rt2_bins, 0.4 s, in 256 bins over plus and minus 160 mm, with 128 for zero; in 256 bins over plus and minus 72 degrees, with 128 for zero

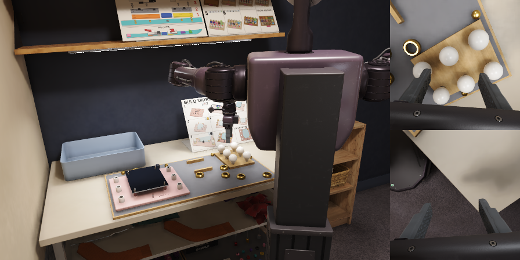R 427 -140 922, 0 0 -100, 99 -14 0, 69. L 530 216 912, 0 0 -100, 99 -11 0, 71. Base. Camera -868 169 1459, 93 14 -34, 14 -99 -4

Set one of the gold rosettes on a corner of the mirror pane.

0 128 128 128 128 128 128 95 158 186 112 128 128 149 172 128 128 128
